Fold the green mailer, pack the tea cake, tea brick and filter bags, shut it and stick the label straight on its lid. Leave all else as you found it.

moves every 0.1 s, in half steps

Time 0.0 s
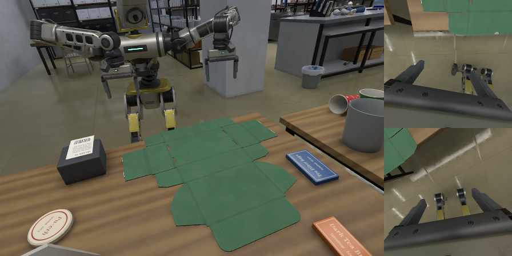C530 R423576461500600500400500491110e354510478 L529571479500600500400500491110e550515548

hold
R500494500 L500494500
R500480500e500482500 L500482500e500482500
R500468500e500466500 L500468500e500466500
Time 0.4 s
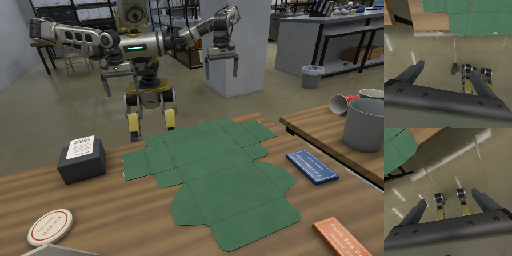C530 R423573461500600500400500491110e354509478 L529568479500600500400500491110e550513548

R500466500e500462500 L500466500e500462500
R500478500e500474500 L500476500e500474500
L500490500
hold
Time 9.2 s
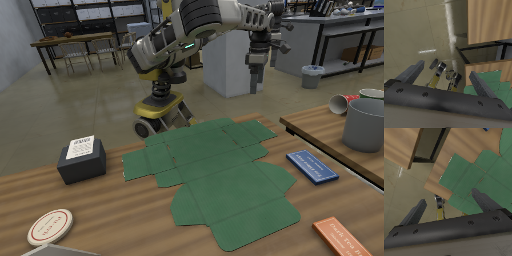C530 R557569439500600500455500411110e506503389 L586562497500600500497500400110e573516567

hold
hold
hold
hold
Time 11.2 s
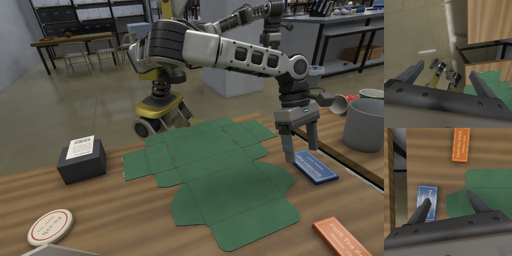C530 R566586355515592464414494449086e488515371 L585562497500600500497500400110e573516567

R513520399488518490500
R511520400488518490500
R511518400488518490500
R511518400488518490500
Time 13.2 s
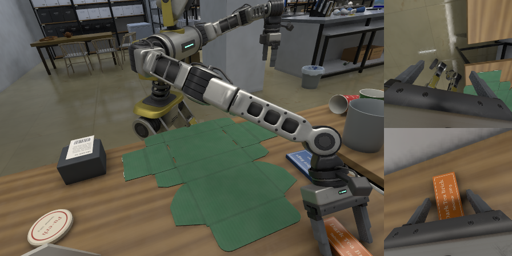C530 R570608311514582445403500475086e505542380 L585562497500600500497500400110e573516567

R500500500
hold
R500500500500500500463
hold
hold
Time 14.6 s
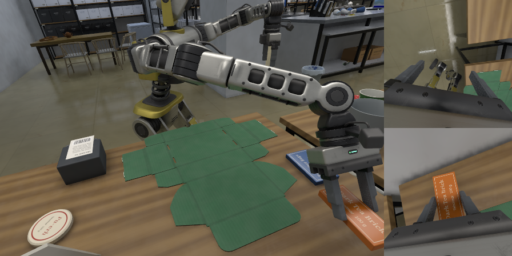C530 R570584316510582443401500483055e500526376 L585562497500600500497500400110e573516567

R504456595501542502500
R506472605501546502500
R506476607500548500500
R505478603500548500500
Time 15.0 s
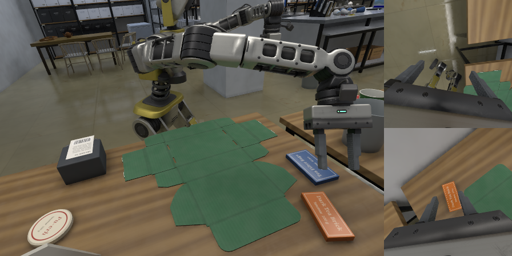C530 R571576337491582443401501515049e506519382 L585562497500600500497500400110e573516567

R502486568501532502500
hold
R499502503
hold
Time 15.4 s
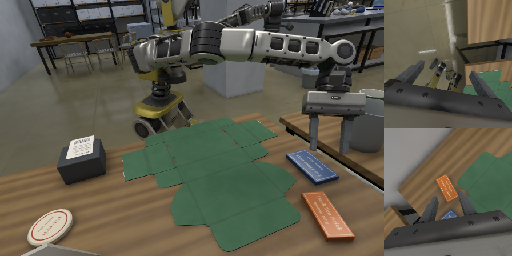C530 R572574346483582445404500529049e510519387 L585562496500600500497500400110e573516567

R500500500500500500527
R499520485504492499500
R495550464512480498500
R493570449516472498500
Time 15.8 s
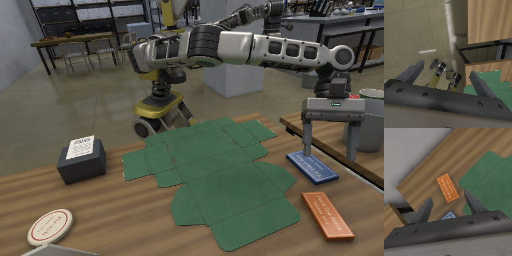C530 R572577344486583446403500525076e508520384 L585562497500600500497500400110e573516567

R494576445518470497500
R495576453516474496500
R494576462512478498500
R497570475508486499500
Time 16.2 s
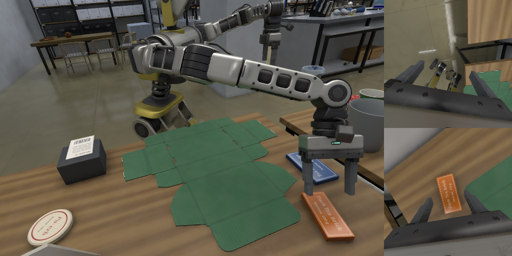C530 R570595332498590456400500503076e504530379 L585562497500600500497500400110e573516567

R499562487504494499500
R501550497
R500538500
R501522502500500500500
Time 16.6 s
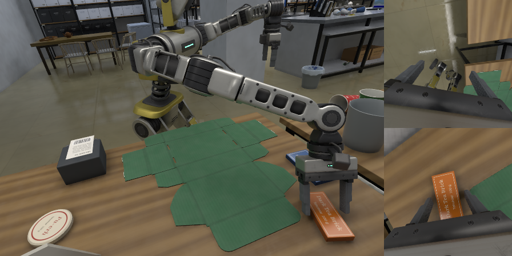C530 R570607330500591458400500500076e506537380 L585562497500600500497500400110e573516567

R500508500
hold
hold
R500500500500500500471
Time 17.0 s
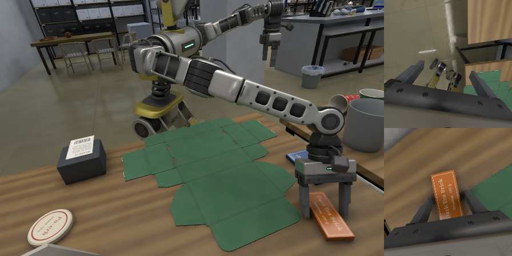C530 R570608331500591458400500500076e506538381 L585562497500600500497500400110e573516567

hold
hold
hold
hold
R500488500
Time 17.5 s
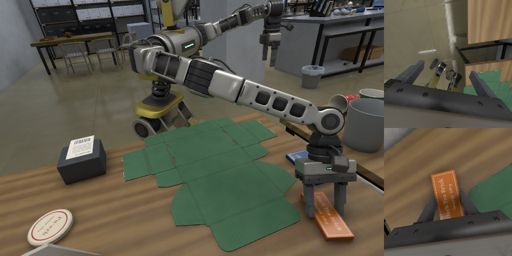C530 R570608331500591458400500500055e506538381 L585562497500600500497500400110e573516567

R500470500
R500446500
R501428502
R501418513500506500500
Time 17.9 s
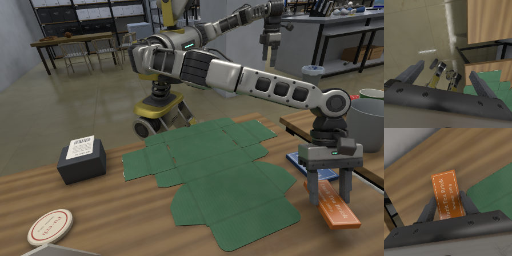C530 R570595331500591458400500501055e504531379 L585562497500600500497500400110e573516567

R501414525500514500500
R504420545500524500500
R507434568500532500500
R507448581501538502500
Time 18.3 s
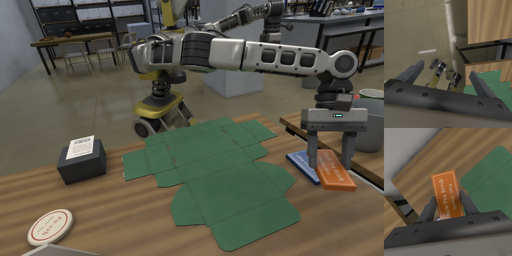C530 R571579342492591458402501520055e505522380 L585562497500600500497500400110e573516567

R507458581501540502500
R507466570500536500500
R505472558500528500500
R503482537500518500500
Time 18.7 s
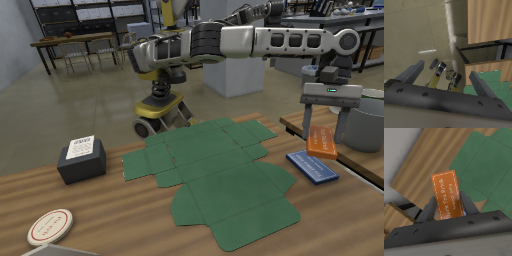C530 R572572356482591462410500543055e510518387 L585562497500600500497500400110e573516567

R502492516
R501498502
hold
hold
B500500497
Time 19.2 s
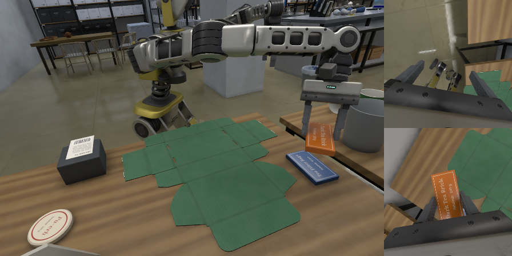C530 R572572357481591462411500545055e511518388 L585562497500600500497500400110e573516567

B501500488
B501500476
R499500498 L499500498 B501500465
R497500497 L499500498 B502500455
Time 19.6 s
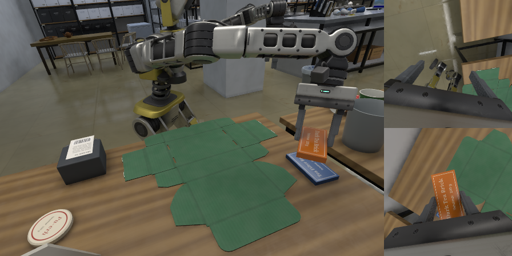C530 R564572351479591463414500550055e505518385 L586562489500600500491500400110e577516560

L499500498 B503500445
R499500498500502500500 B503500437
L499500498 B503500430
R498498501 B503500426
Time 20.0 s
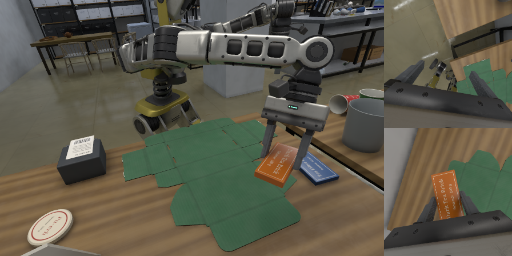C530 R537572335472591468425500566055e485518380 L584562467500600500473500404110e589516538

B504499423
B504499422
B503500423
B503500426
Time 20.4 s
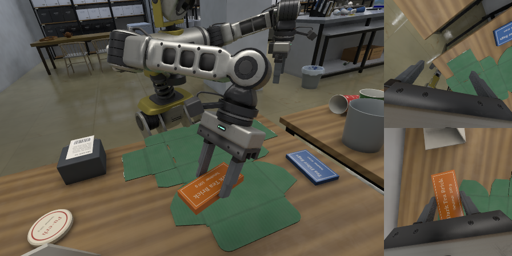C530 R500572323466591475442500582055e460518379 L577562440500600501451500413110e598516508

B503500430
B503500436
B503500444
B502500453
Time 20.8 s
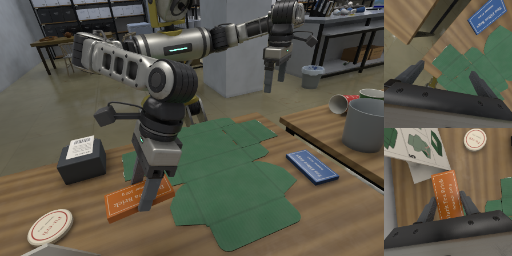C530 R467572320461591483459500591055e439518382 L566562420500600501435500424110e600516483

R503500501 B501500464
L501500502 B501500475
B501500487
R504500499 L503500501 B496500496
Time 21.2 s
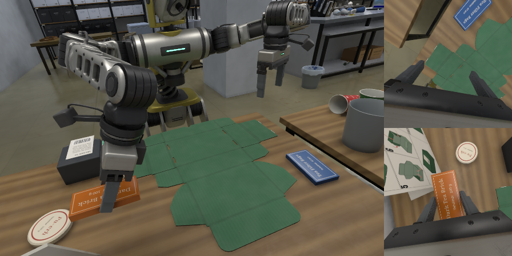C530 R454572321460591486467500594055e431518385 L560562412500600501429500430110e599516472

B484500500
B468500501
B455500501
B448500501
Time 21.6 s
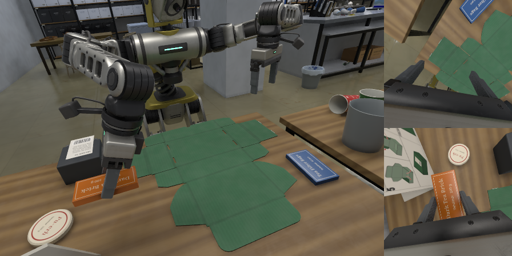C530 R451572332460591486467500594055e428518396 L556562424500600501429500430110e595516484

B448500501
R500498500 B455500501
B467500500
B484500500
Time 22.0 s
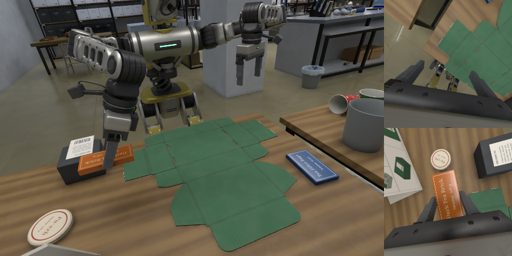C530 R444571351460591485466501594055e421518415 L550562443500600500429500429110e589516503

hold
hold
hold
hold
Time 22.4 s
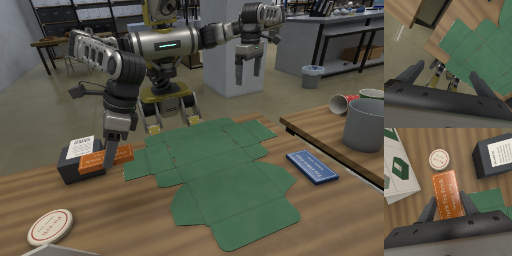C530 R444572351460591486466500594055e421518415 L550562443500600500429500429110e589516503

hold
hold
R494544500
R489590500
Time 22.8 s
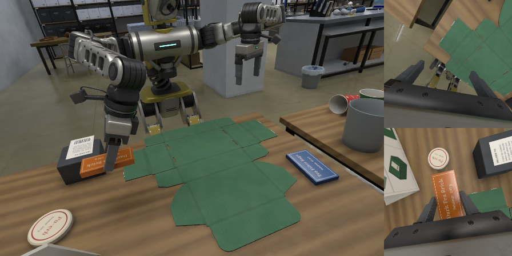C530 R444578351460590486466500594055e421519415 L550562443500600500429500429110e589516503

R491614499
R496606501
R501592502
R500578500
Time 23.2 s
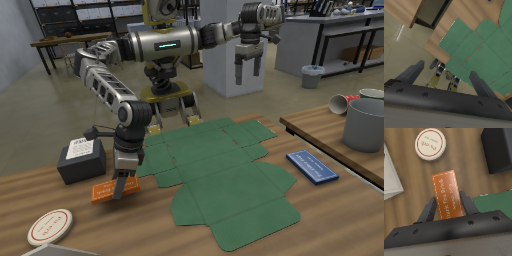C530 R443600351460591486467500594055e421531414 L549562443500600500429500429110e589516503

R500560500
R500542500
R502520499
R500506500
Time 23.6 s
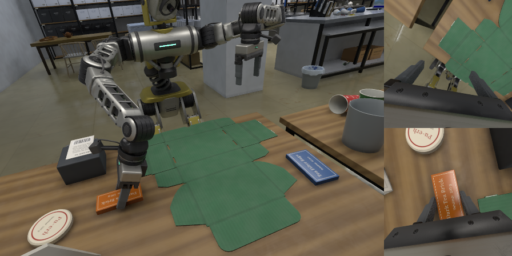C530 R443608351460591486467500594055e423537414 L550562443500600500429500429110e589516503

hold
hold
R500502500500500500526
hold
hold
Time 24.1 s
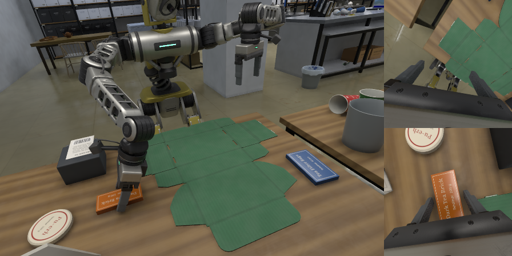C530 R443608351460591486466500594082e423537414 L550562443500600500429500429110e589516503

hold
R500488500
R500468500
R500444500
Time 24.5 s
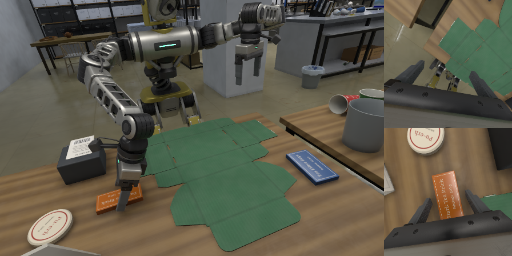C530 R443605351460591485466500594081e422535414 L550562443500600500429500429110e589516503

R499424503502498499500
R499414515503490497500
R502414538509478495500
R504428561512464491500
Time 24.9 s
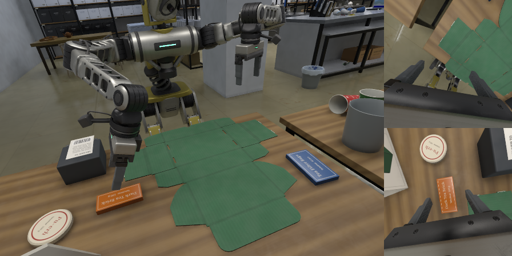C530 R443588355463592485459499591081e413523414 L550562443500600500429500429110e589516503

R503448576515454490500
R502464585518450487500
R504470588518448487500e423474523
R504472590518448487500e432480524
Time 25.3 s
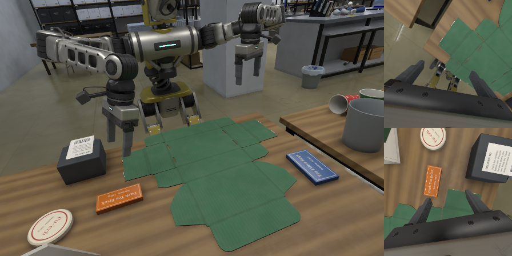C530 R444579370476596484432495573081e395515418 L550562443500600500429500429110e589516503

R504472590519448488500e438490523
R504472590519448488500e445496523
R504472590518448487500e449498524
R505472592520448486500e454500524
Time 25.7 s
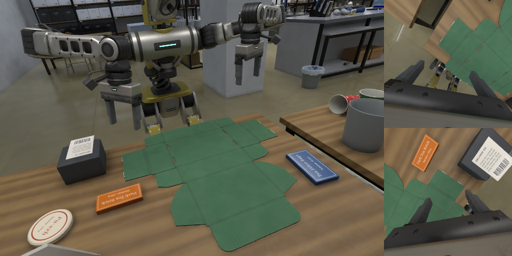C530 R445572392492599491407496537081e382514424 L550562443500600500429500429110e589516503

R503472593521448488500e459500522
R502478572516458492500
R500488534
R501500508504496499500
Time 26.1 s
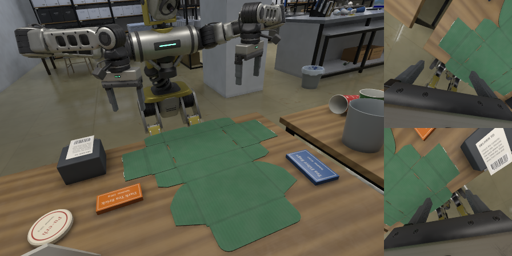C530 R445567406499600499400500509081e376514427 L549562443500600500429500429110e589516503

hold
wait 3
R502500499
hold
hold
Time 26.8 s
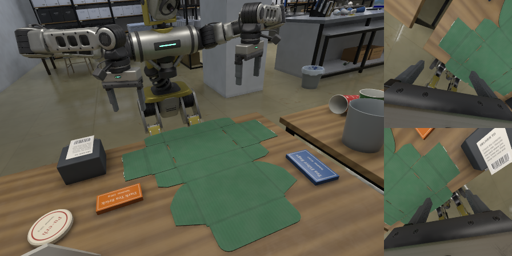C530 R445567406500600500400500509081e377514427 L550562443500600500429500429110e589516503

hold
R538524494500488500500 L501522468498508501460
R577548490500478500500 L504546437499518503460
R594558488500474500500 L505558423500522504464
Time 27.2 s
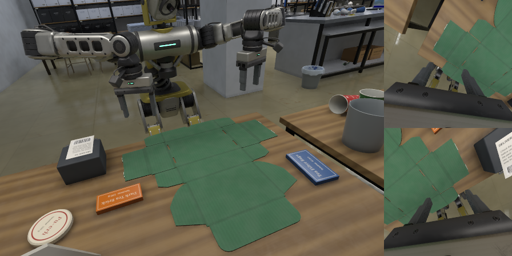C530 R456574405500600500400500499081e384515423 L550568435499600500424499436069e587517498

R593556490500474500500 L503556424497522503500
R593556490499474498500e591516470 L501552425496522501500
R592556489499474498500 L504554421497522503500
R587554488500476500500 L504556421497522503500
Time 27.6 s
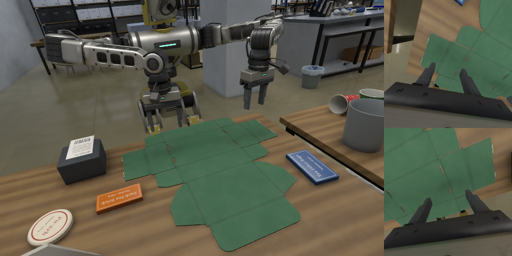C530 R476586402500600501402500479081e404519416 L551580418496600499414496449060e582523486

R584550490500478500500 L503554424497520503500
R572544492497480499500 L503550428496520501500
R557534493497484499500 L503546435496520501500
R530518495499490498500 L503540445496516501500
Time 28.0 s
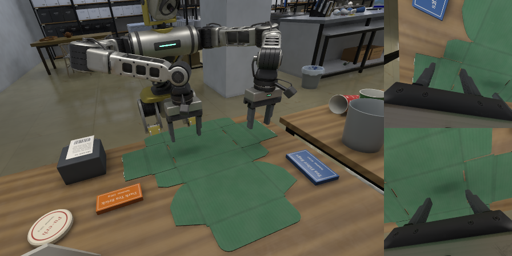C530 R489594401499600500405499467081e420525414 L551590405494600499408494461060e574529475

R510506498 L500532455496512501500
L499516475
L501504491500502500500
hold
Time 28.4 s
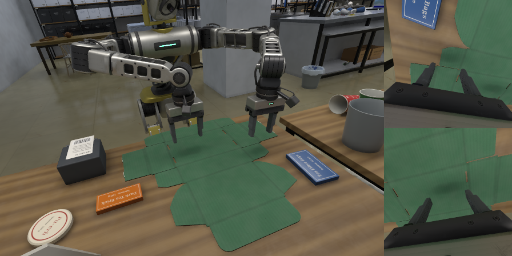C530 R490595401500600500406500466081e421525414 L551594399493600498406493466060e569532470

hold
R501532497 L500530500
R504564499 L502556499
R502566499 L503558497
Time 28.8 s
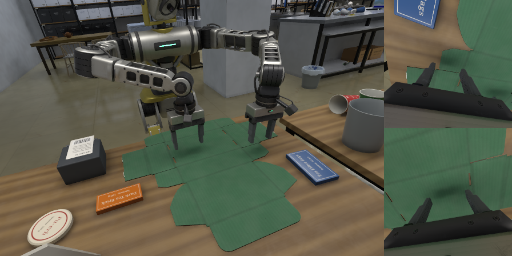C530 R491603400500600500406500466081e422529414 L551602399493600498406493466060e569535470

R502548499 L503538497
R501532502 L500520500
R501522502
R500514500
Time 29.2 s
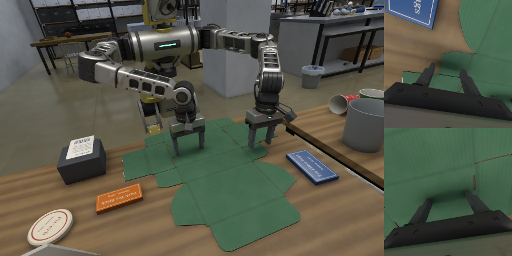C530 R491609400500600500406500466081e423533414 L552605399493600498406493466060e568538469

R500518500
L502502499
R500520500
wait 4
L502502495
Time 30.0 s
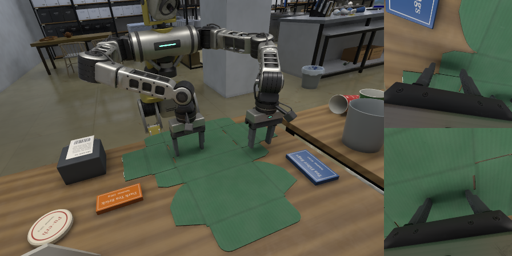C530 R491609400500600500406500466081e423533414 L552605399494600498406493466060e568538469

hold
hold
hold
L499510498
L498520501
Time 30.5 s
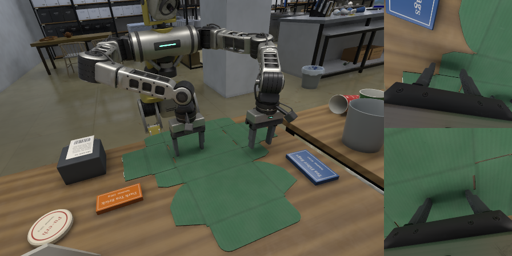C530 R491609400500600500406500466081e423533414 L552606398493600498406493466060e568538469

L497520499
L495516498
L492510495
L487506494
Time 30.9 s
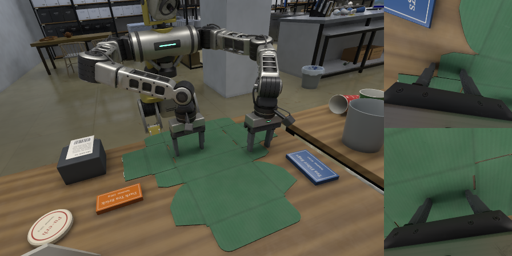C530 R491609400500600500406500466081e423533414 L551609398494600498406493466060e567540469

L485504493
L486504492
L489504493
L489504493500500500500
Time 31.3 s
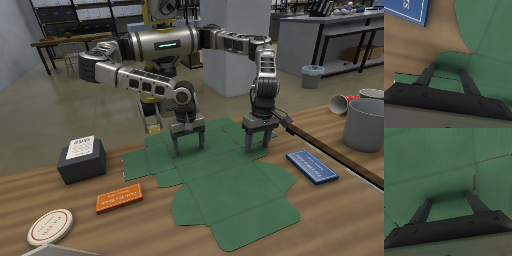C530 R491609400500600500406500466081e423533414 L549609398494600498406494466061e566540468

L490500495500500496500
L490496495503500490500
L489492493507500485500
L489490493508500482500
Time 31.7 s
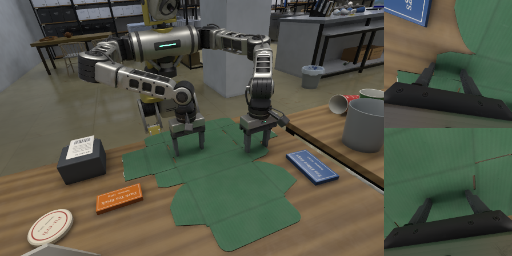C530 R491609400500600500406500466081e423533414 L549608398501600500406501465061e563538465

L487490494509502477500
L487492494510502475500
L485492495510500475500
L485492495510500477500
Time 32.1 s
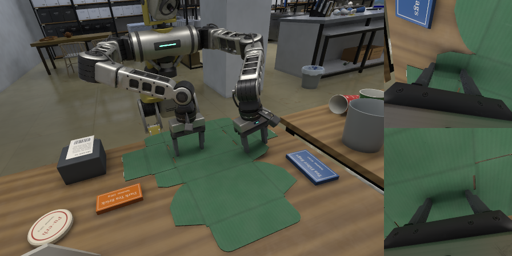C530 R491609400500600500406500466081e423533414 L548606397523597508409525466061e554536460

L485492493510500477500
L483494494510502475500
L483494494510502475500
L483496494509500477500
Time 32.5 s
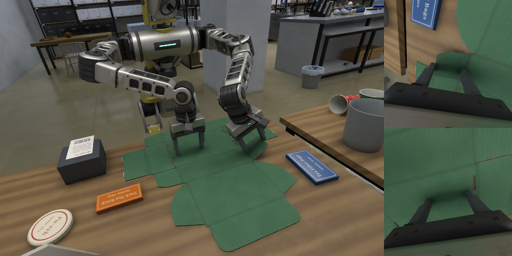C530 R491609400500600500406500466081e423533414 L547603397543589515416545469061e543536455

L485500495
L488504496502500499500
hold
hold
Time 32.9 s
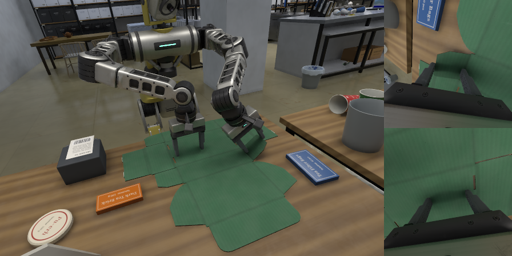C530 R491609400500600500406500466081e423533414 L547602397548586518420551470061e538537454

L503508501494502519500
L515508505486502537500
Re502510499 L517510504482500548500e599480541
L513510501481498552500
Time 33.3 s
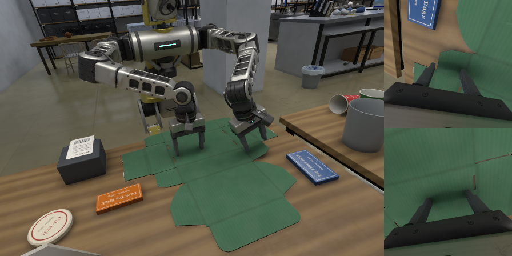C530 R491609400500600500406500466081e423533414 L549604398529595510410530468060e553534459

L507510502482498554500
L507512502482500554500
L506510500479500553500
L504508500482500548500
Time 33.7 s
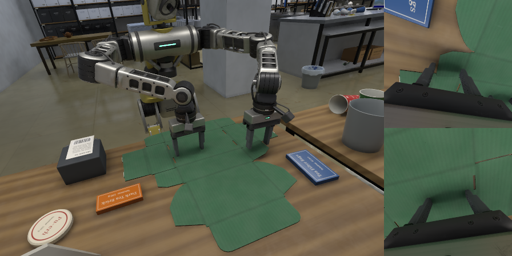C530 R491609400500600500406500466081e423533414 L550605398489599496407488466060e569538470

L497506497488500530500
L486506492496500512500
L484504491
L487500494
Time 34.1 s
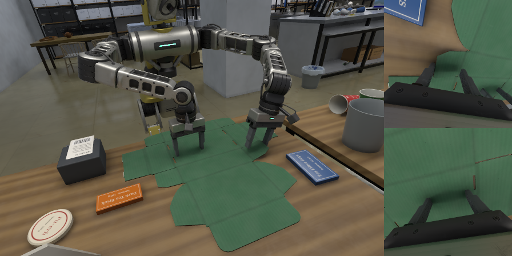C530 R491609400500600500406500466081e423533414 L548606397475597491409474467060e571541473

L487488494
L482478492
L474468488
L465462486
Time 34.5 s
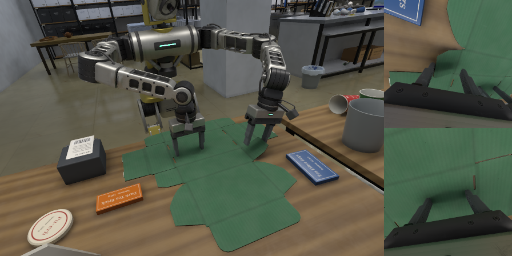C530 R491609400500600500406500466081e423533414 L546601397476597491409475466060e571538472

L452464482
L447468479
L442478477
L442488477
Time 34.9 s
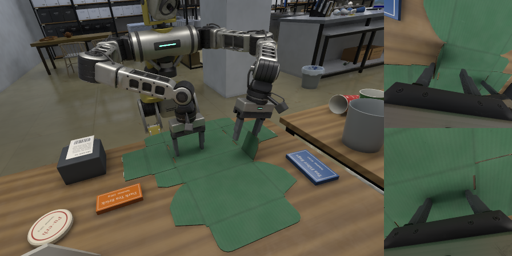C530 R491609400500600500406500466081e423533414 L535594393476597491409474467060e566535467

L444504476
L448518477
L454532481502500495500
L462540484505500490500
